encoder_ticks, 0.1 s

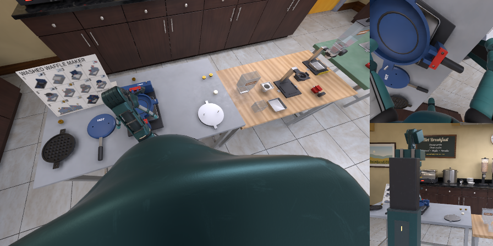R joints -22 24 118 -15 -105 -167, 480 132 174, -1 -1 -100, -100 0 1, 148, tips 0 -108 135, 95 55 137, -95 55 137. Torso joints 683. Base. Camera 88 -18 756, 41 -13 -90, -30 -95 0
1797,2321,3394,1880,857,152,148,0,-108,135,95,55,137,-95,55,137,683,0,0,2048

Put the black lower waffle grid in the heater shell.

1798,2322,3388,1881,860,152,148,0,-108,135,95,55,137,-96,55,136,683,3,0,2055
